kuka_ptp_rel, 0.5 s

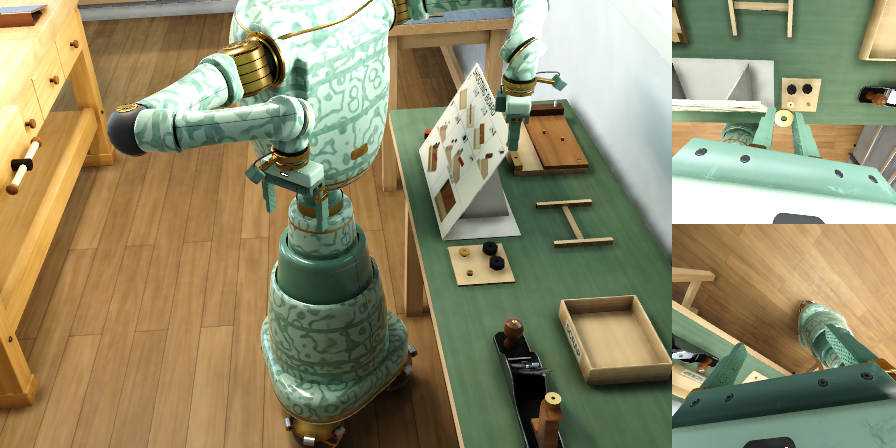R joints 111 86 -99 128 -124 118 -96, 329 -380 298, -1 0 -100, -99 -15 1, 110. L joints 107 29 -101 93 131 -101 129, 489 122 290, 1 -1 -100, 56 -83 1, 24. Torso joints 388. Base. Camera 1230 -1176 1157, -57 57 -59, 73 68 -4

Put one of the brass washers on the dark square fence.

R: PTP_REL {A1 0.02, A2 0.06, A3 0.01, A4 0.06, A5 -0.01, A6 0.02, A7 -0.01}
L: PTP_REL {A1 0.41, A2 18.45, A3 -1.12, A4 9.06, A5 -2.24, A6 -1.31, A7 -6.29}
L: GRIP(14.1)
